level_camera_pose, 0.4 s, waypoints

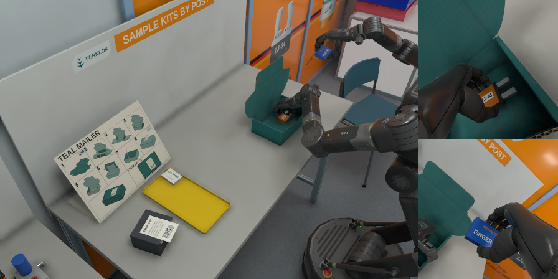R 500 784 1466, -33 93 18, -81 -37 45, 45, tips 15 17 124, 21 77 125, 4 77 125, -13 76 122, -27 74 109. L 353 1095 1400, -3 100 3, 76 4 -65, 40, tips 15 -18 124, 21 -73 125, 5 -73 126, -13 -73 122, -27 -69 109. Base. Camera 1125, -1 66 75, 100 2 0
R625696616467593518419463545045t500500500i500500500m500500500r500500500l500500500 L588774600497600503576504435040t500500500i500500500m500500500r500500500l500500500 B500500500

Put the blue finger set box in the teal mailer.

R625696616467593518419463545030t501520496i500489498m500495499r500497500 L588776600497600502576504436044t500503500i500497500m500497500r500497500l500497500
